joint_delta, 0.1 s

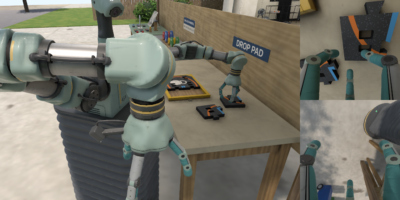R joints -8 123 17 110 -89 102 84, 364 -416 1158, 0 0 -100, 0 100 0, 142, tips 0 -82 147, 71 41 147, -71 41 147. L joints 83 64 -91 63 -119 104 15, 487 552 905, -7 -6 -100, 65 75 -9, 59, tips 0 38 146, 33 -19 147, -33 -19 147. Torso joints 378. Base. Camera 495 -722 1498, -34 83 -45, 93 37 -2

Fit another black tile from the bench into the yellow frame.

L490498503496504490502501t500500500i501499500m500500500 B500500500
